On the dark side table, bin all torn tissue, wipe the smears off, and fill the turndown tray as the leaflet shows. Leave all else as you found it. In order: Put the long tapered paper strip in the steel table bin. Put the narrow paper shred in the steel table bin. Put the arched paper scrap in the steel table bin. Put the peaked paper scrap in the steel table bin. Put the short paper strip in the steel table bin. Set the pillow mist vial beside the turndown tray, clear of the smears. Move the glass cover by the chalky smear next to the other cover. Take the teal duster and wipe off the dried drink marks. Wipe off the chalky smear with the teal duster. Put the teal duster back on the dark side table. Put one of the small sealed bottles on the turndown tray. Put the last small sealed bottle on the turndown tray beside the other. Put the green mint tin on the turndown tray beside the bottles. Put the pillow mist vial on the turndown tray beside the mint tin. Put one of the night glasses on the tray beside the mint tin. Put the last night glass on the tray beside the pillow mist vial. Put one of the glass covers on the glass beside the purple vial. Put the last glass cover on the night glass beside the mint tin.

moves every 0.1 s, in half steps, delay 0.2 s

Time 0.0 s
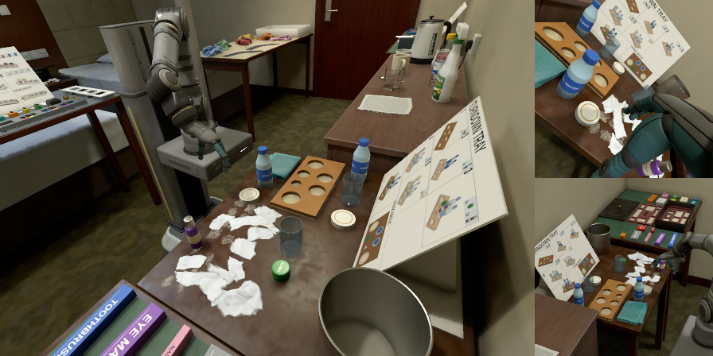C535 R459588397500600500583500444081t513490603i518589604m503590605e427515482

hold
R500484500t500506501i500494501m500494500
R500462500t500511501i500489501m500488500
R500444498t500511501i500488501m500488500
R502440498t500512500i500489500m500488500
R502456498t500511500i500489500m500488500
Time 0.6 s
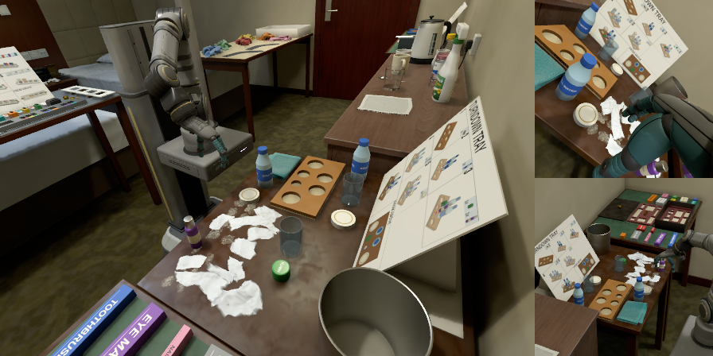C535 R459582397500600500583500444065t513500605i518577606m503578605e427515483

R500476500t500512500i500490500m500488500
Rt500512500i500489500m500488500
Rt500501500i500499500m500499500
Rt501509499i500494499m500497499
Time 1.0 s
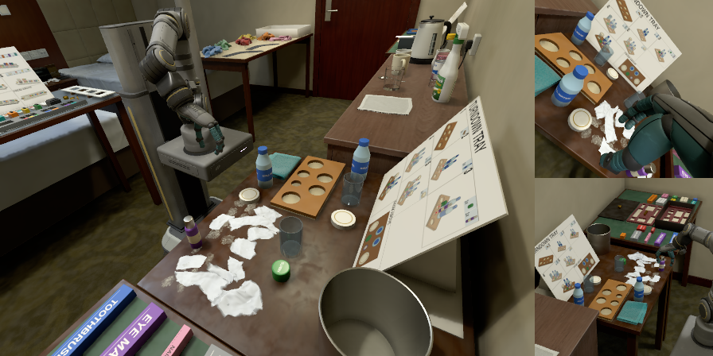C535 R459577397500600500583500444037t513514605i518564606m503564605e426515485

Rt500501500i500496500m500497500
Rt500504500i500495500m500495500
R502500498t500506499i500495499m500498500
R503500496t501521494i500487496m500494498
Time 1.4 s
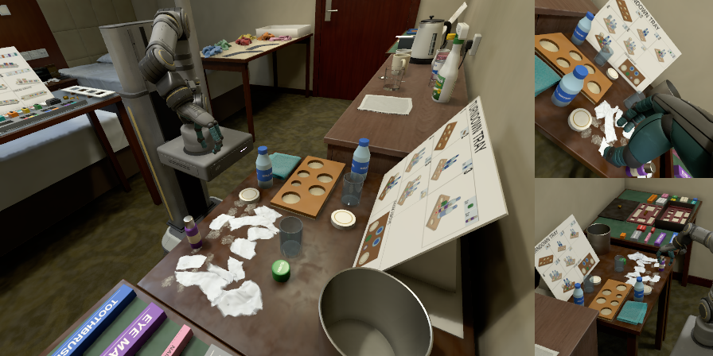C535 R459577397500600500583500444032t513517605i518561606m503561605e426515485

Rt500504500i500497500m500498500
Rt500495501i500504501m500500501
Rm500502501
hold
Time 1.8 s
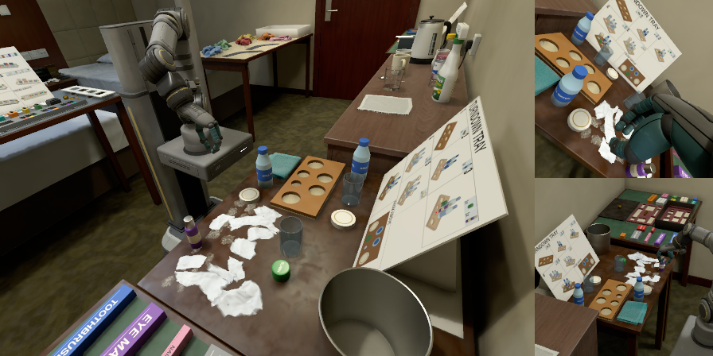C535 R459577397500600500583500444019t513525603i518555605m503558605e426515485

hold
B500499500
B502493501
B506483503
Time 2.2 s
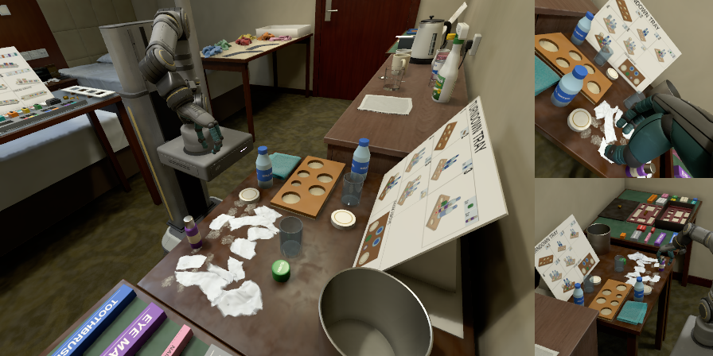C535 R459577397500600500583500444028t513519604i518559605m503560605e426515484

B511471504
B515460506
B518451507
B520444509
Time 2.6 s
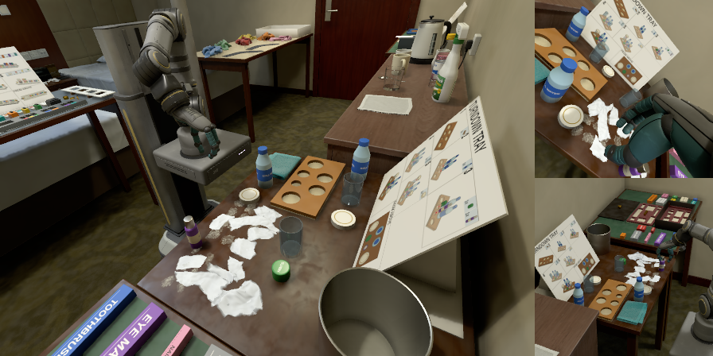C535 R457577383500600500584500445028t513519604i518559605m503560605e424515473

B522439509
B523436510
B523436509
B521439509
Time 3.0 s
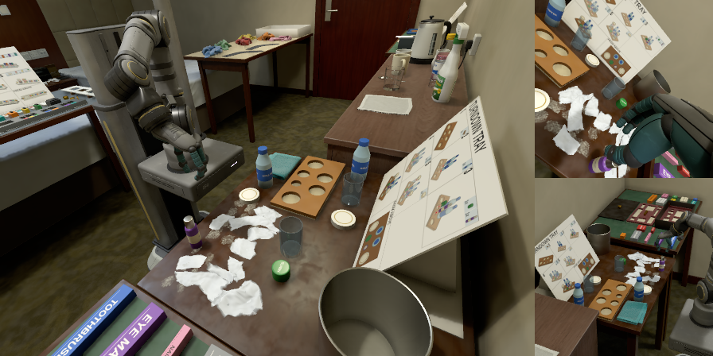C535 R453577362500600500585500447028t513519604i518559605m503560605e418515448

B520444508
B517451508
B514461506
B510471504
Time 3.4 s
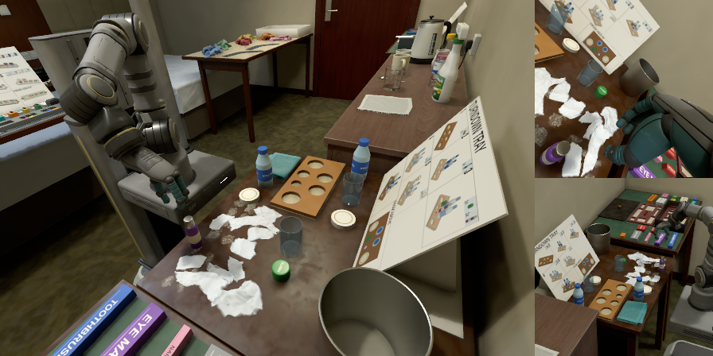C535 R450577338500600500586500449028t513519604i518559605m503560605e412515424

B506483503
hold
hold
hold
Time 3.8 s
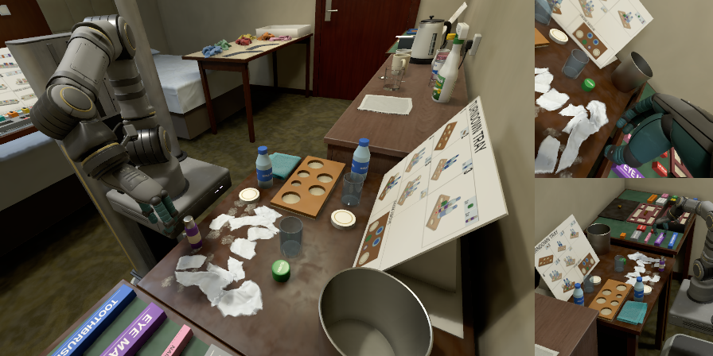C535 R449577330500600500587500450028t513519604i518559605m503560605e411515416

hold
hold
R500506498e500506500
R500520498e500520500
R500538500e500536500
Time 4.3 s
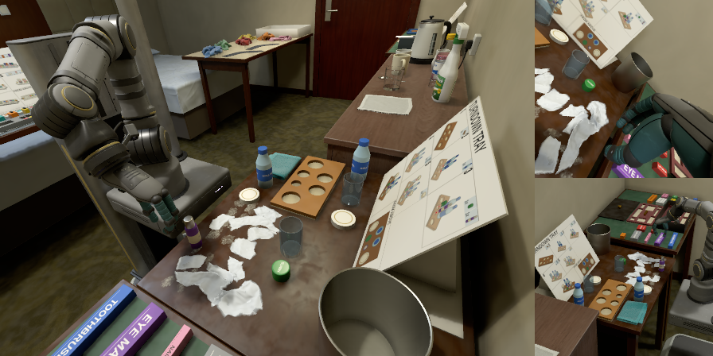C535 R449577330500600500587500450028t513519604i518559605m503560605e411515416

R502554500e500546498
R502558500e500550498
R502558498e500550498
R500552498e500550500
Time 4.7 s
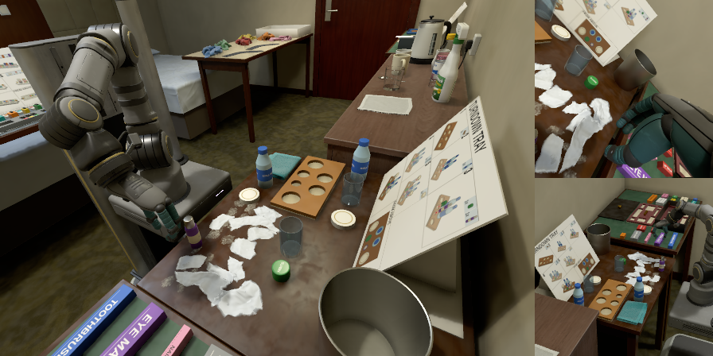C535 R449585331500600500587500450028t513519604i518559605m503560605e411522416

R500550498e500550500
R500548500e500550500
R500544500e500550502
R500532500e499546504
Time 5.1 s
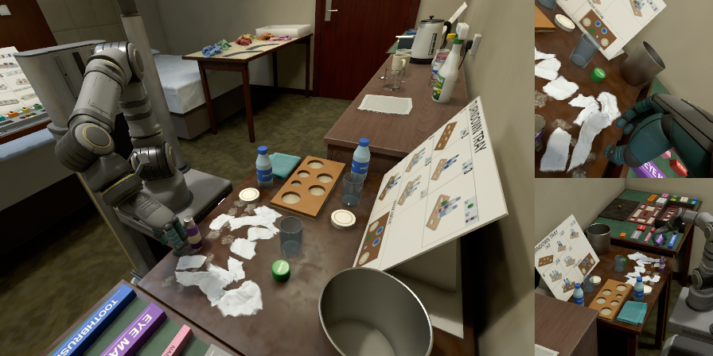C535 R450595330500600500587500450028t513519604i518559605m503560605e411532415

R500516498
hold
hold
hold
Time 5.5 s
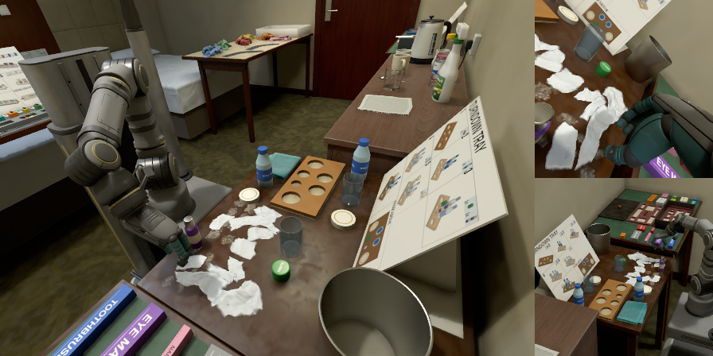C535 R449600330500600500587500450028t513519604i518559605m503560605e411538416

hold
Rt500496500i500504500m500504500
R502498500t500490500i500510500m500510500
Rt500485500i500515500m500515500
Rt500486500i500514500m500513500
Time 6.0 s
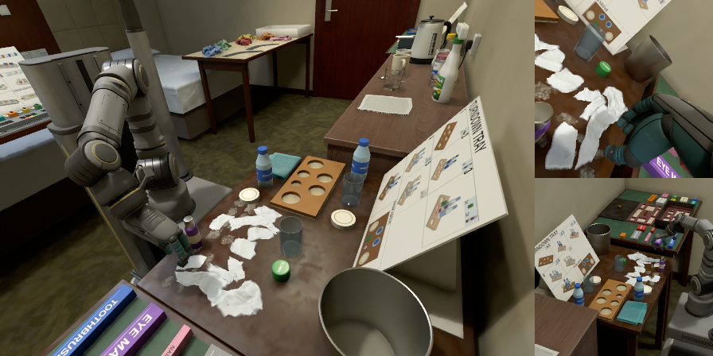C535 R449600330500600500587500450035t513516604i518563605m503564605e411537416

R500500498
Rm500504500
Ri500501500
R500498500500502500500
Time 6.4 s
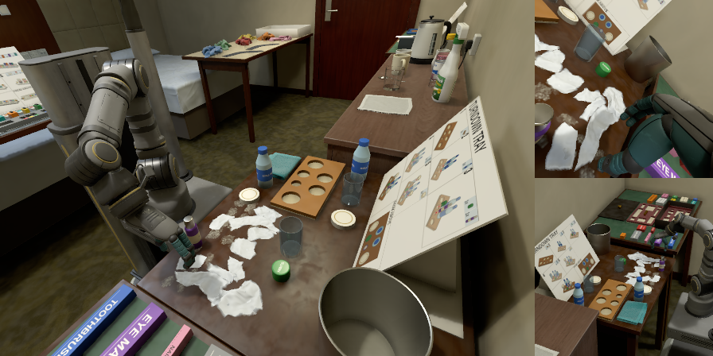C535 R450599330500600500587500450062t513502604i518577605m503577605e411537416

R502492500500508500500
R504486503500518500500
R507500507500526500500
R512524512500532500500
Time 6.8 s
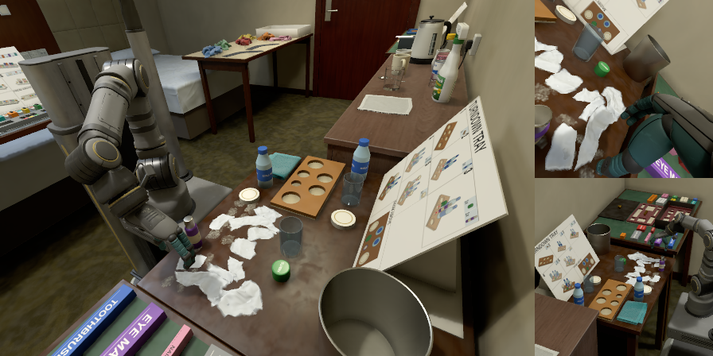C535 R450598331500600500584500446063t513501604i518577605m503577605e411537417

R517558521500540500500
R521578523500544500500
R515576519500532500500
R509560509500516500500
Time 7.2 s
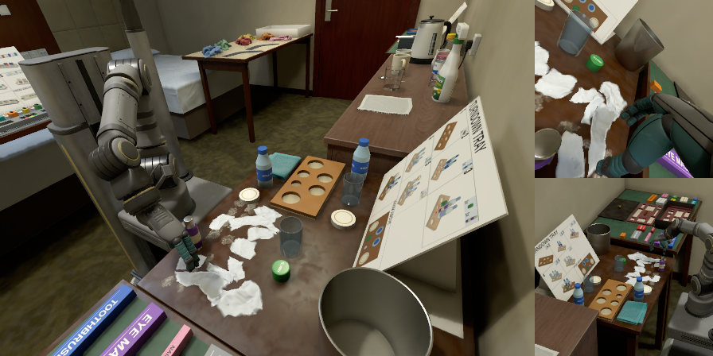C535 R452606334500600500569500428063t513501604i518577605m503577605e411538423

R504536503
hold
hold
hold
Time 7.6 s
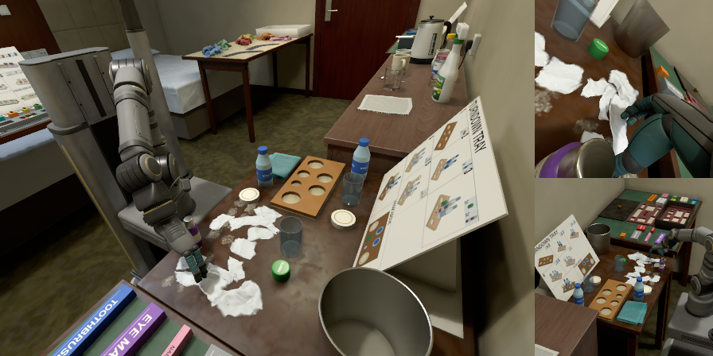C535 R453614335500600500564500423063t513501604i518577605m503577605e411538422

R500500498
R500506498
R500510498
R500514500
R500514500
R500514500
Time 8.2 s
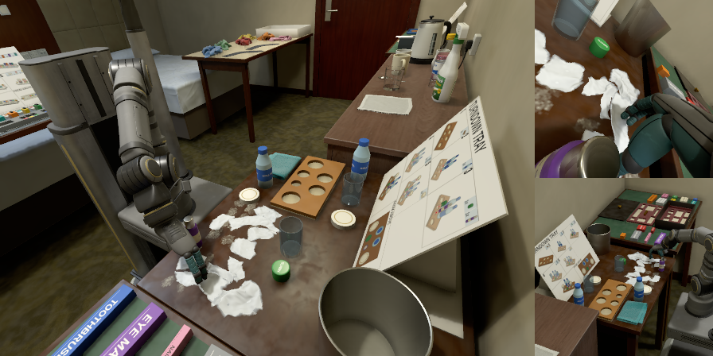C535 R453616335500600500564500423063t513501604i518577605m503577605e411538421

R502514498
R502512498
R500498500
R500498500
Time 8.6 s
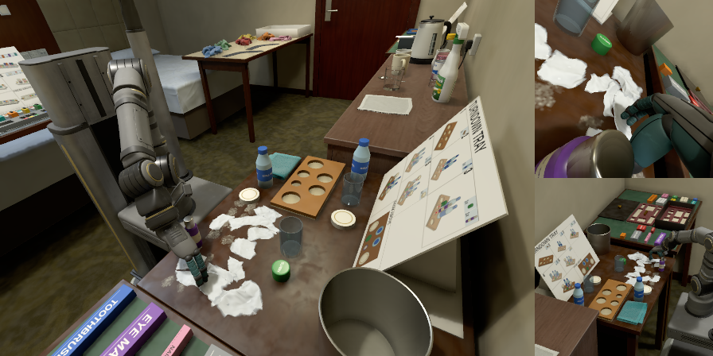C535 R453618335500600499564499423063t513501604i518577605m503576605e411538420

hold
hold
hold
hold
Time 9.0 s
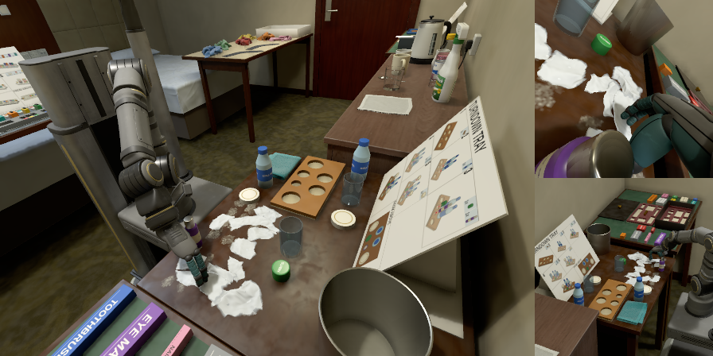C535 R453617335500600500564500423063t513501604i518577605m503577605e411538420

R500502498
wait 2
R500502500
Rt500506500i500495500m500496500
Rm500495500
Rt500506500i500495500
Rt500505500i500495500m500495500
Rt500505500i500495500m500495500
Rt500505500i500495500m500495500
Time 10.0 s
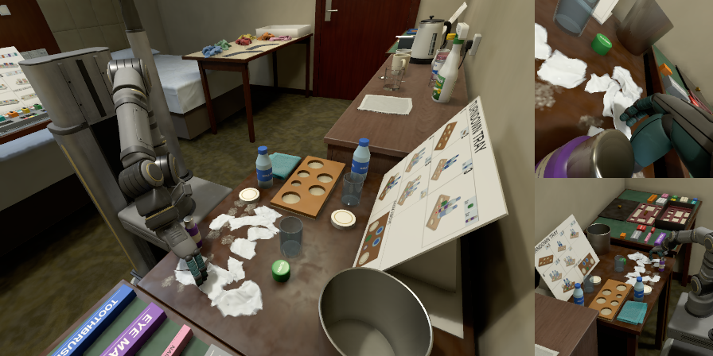C535 R453617335500600500564500423052t513508604i518571605m504573605e411538420

Rt500505500i500495500m500495500
Ri500495500m500495500
Rt500504500i500495500m500495500
Rt500504500i500495500m500495500
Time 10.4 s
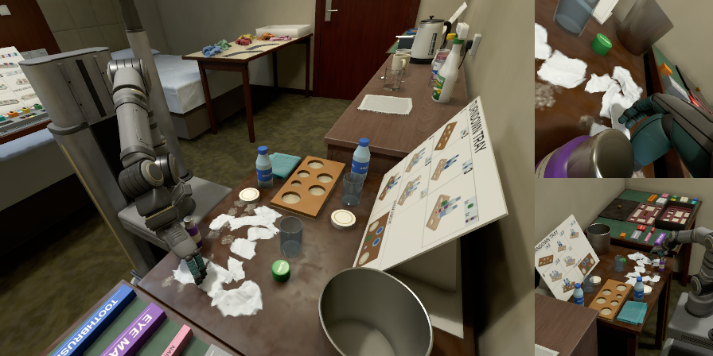C535 R453617335500600500564500423042t513512604i518565605m504568605e411538420

Rt500504500i500495500m500495500
Rt500504500i500495500m500495500
Rt500504500i500495500m500495500
Rt500504500i500495500m500495500
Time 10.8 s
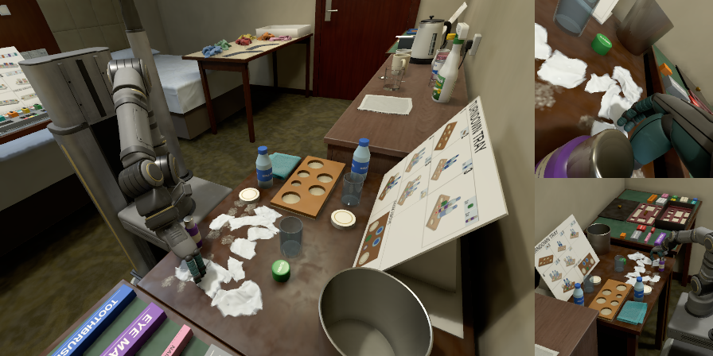C535 R453617335500600500564500423034t513516604i518561605m504563605e411538420

Rt500504500i500494500m500496500
Rt500504500i500494500m500496500
Rt500504500i500493499m500495500
Rt500504500i500493499
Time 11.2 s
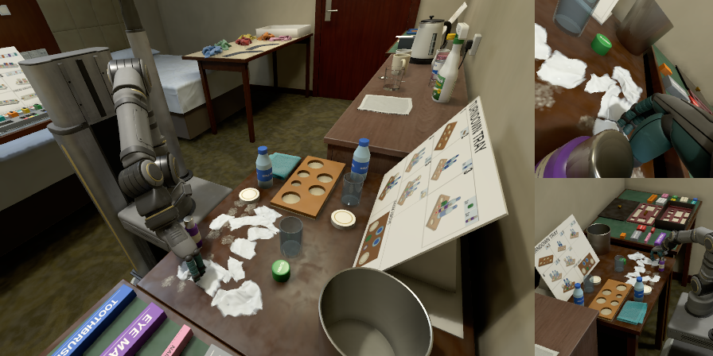C535 R453617335500600500564500423025t513520604i518557606m504557605e411538420

Rt500504500i500493499m500495500
Rt500504500i500495500m500495500
Rt500505500i500496500m500495500
Rt500506500i500496500m500495500
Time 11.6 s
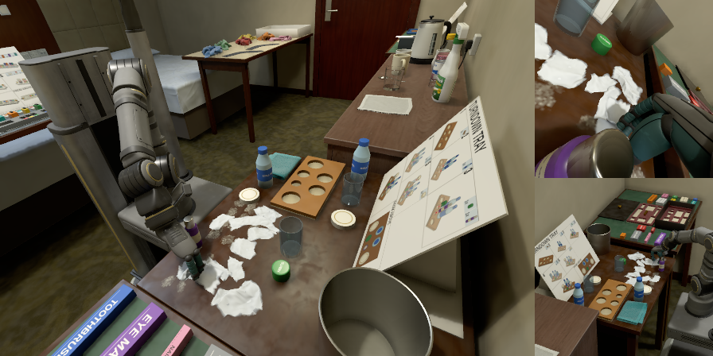C535 R453617335500600500564500423014t513523605i518549605m504551605e411538420

Rt500507499i500495500m500495500
Rt500508499i500495500m500495500
Rt500508499i500495500m500495500
Ri500495499m500495500
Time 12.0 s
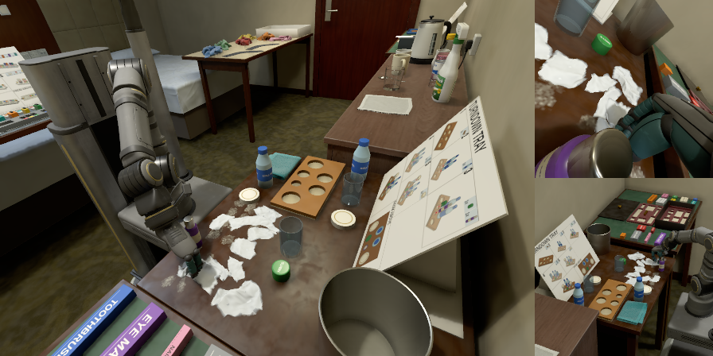C535 R453617335500600500564500423006t513526605i518545605m504546605e411538420

Rt500505500i500495499m500495500
Rt500505500m500496500
R502504498t500506500
Rt500507498i499495498m500498499
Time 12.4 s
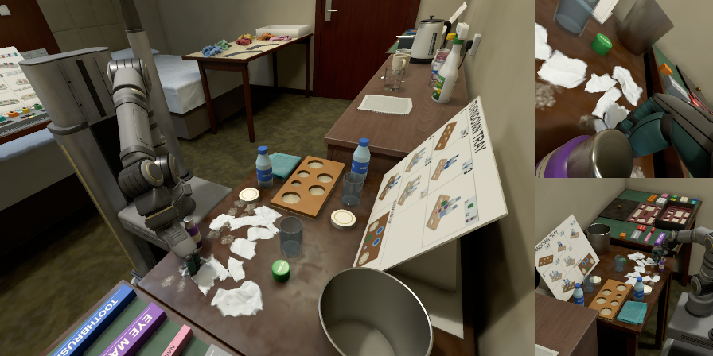C535 R453617335500600500564500423000t513531605i518541605m504540606e411538420

Rt501512496i498491497m500496498
Rt501517493i498488495m501494497
R502494498
R500470498496500497500
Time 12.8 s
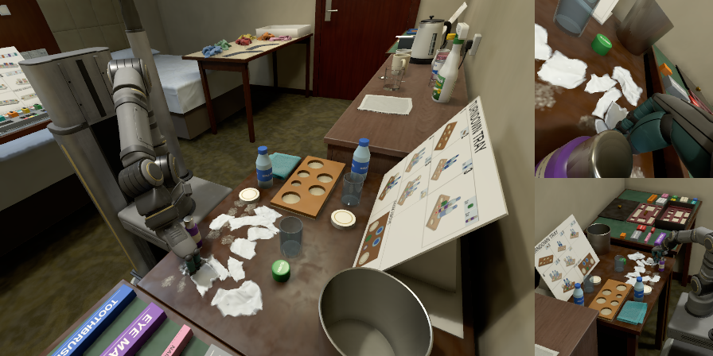C535 R453617335500600500564500423000t512531605i517541605m504539606e411538420

R509444493493502495500
R529424482489504492500m499495497
R558420469487506490500
R584420455485506490500
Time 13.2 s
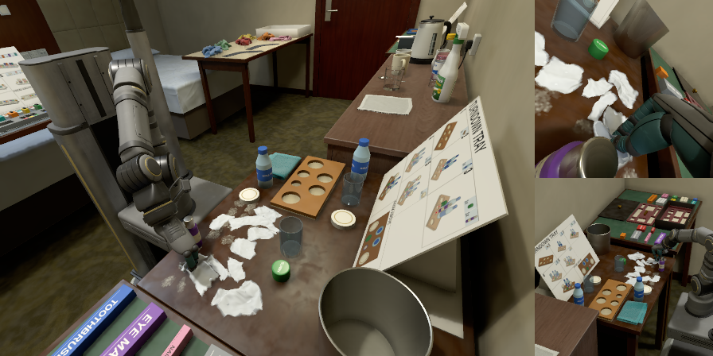C535 R454611335502600497563497423000t512530605i515540605m505538606e411539424

R602422445483506489500
R613420439482506487500
R615420439482506487500
R615422439482506485500
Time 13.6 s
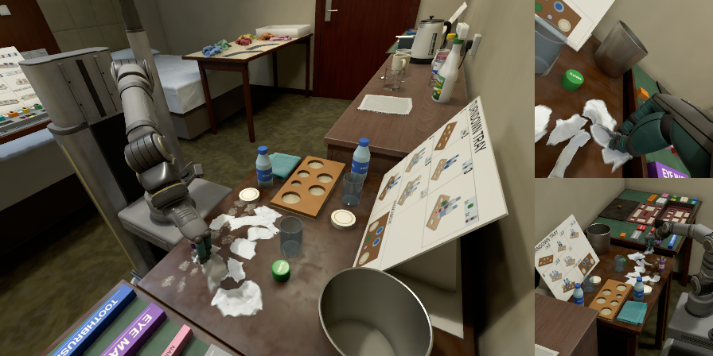C535 R472594324508599487559484421000t512530605i515540605m503538605e414537417

R615422439482506487500
R615422439482506485500
R615422439482506487500
R613422437482506485500
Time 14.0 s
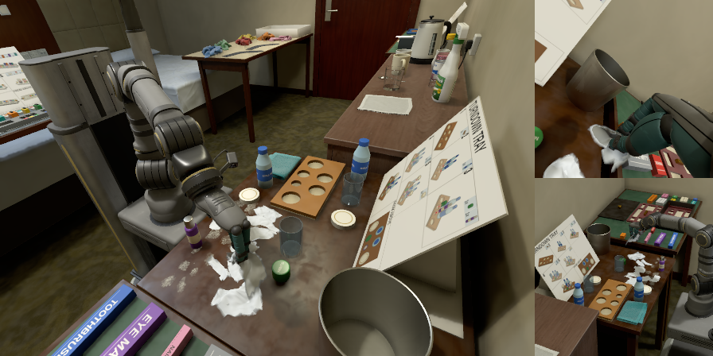C535 R493580313515596476555472421000t512530605i515540605m503538605e418538402

R615428437482506487500
R615440437480508485500
R611468440478508486500
R595510448481506489500
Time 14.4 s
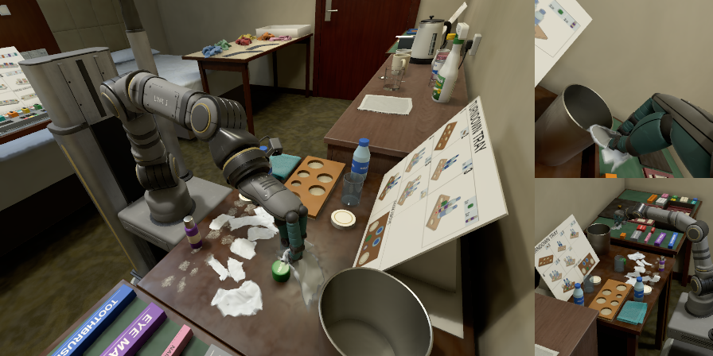C535 R513566301521592466549460423000t512530605i515540605m503538605e427544384

R573556461487504492500
R546596475
R526610488e517514493
R511598494
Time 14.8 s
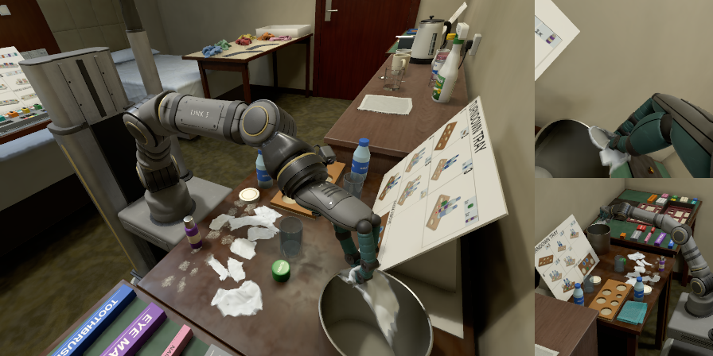C535 R528573293525587458544451425000t512530605i515540605m503538605e439553377

R502568498
R500534500
hold
hold
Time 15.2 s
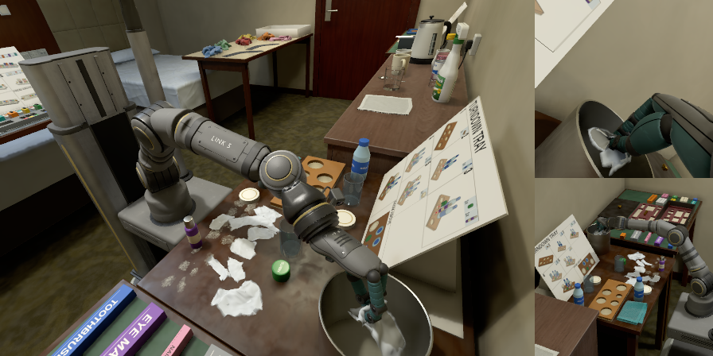C535 R529587292525587457544450425000t512530605i515540605m503538605e440554377

hold
hold
hold
R498498500
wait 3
R500498500t502516494i502491496m500498498
Rt501500500i503505502m499514503
Rt500476501i502529503m500530503
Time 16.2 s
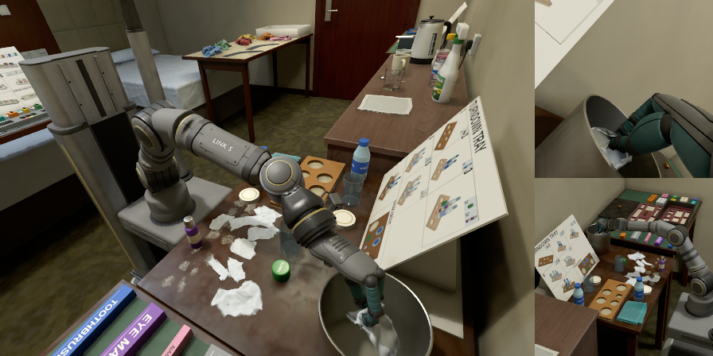C535 R529587293525587457544450425000t512530605i515540605m503538605e440553377

R500498500t500465499i500538501m500538501
Rt500468498i500531499m501528498
Rt500482498i500518498m501516498
Ri500513497m501510498
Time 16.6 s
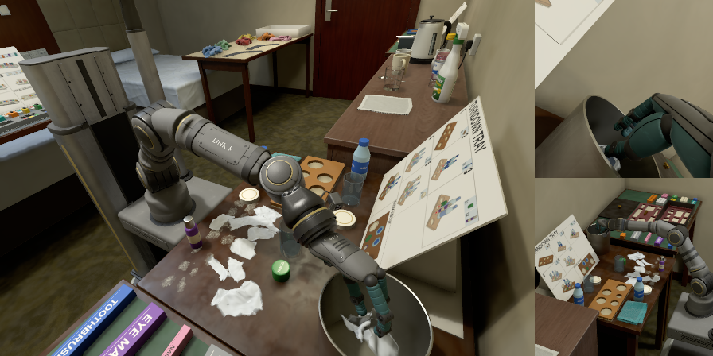C535 R529587293525587457544450425049t513507606i517567609m503570608e440553377

hold
hold
hold
hold
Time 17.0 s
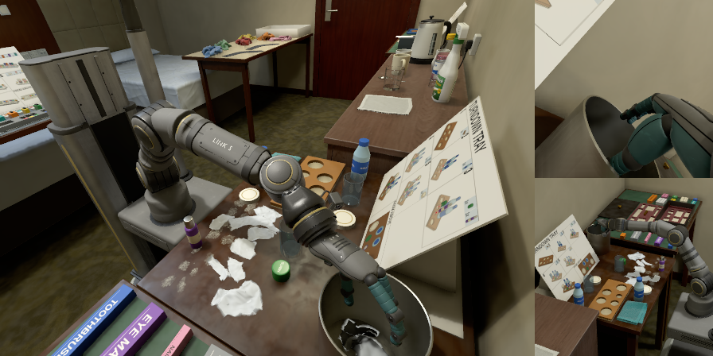C535 R529587293525587457544450425074t512495605i517580607m504583605e440553377

R500494498
R500472498504506501500
R498446500508516501500
R486426512516528501500
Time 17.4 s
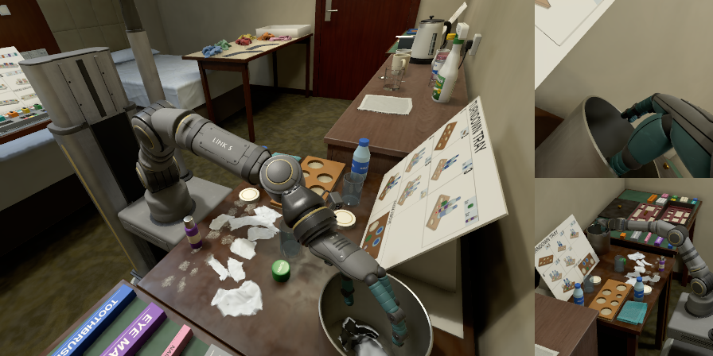C535 R529584292524587458542451424074t512495605i517580607m504583605e440554377

R472426526522538501500
R448458548526544502500
R427502565526546502500
R409544577524544502500
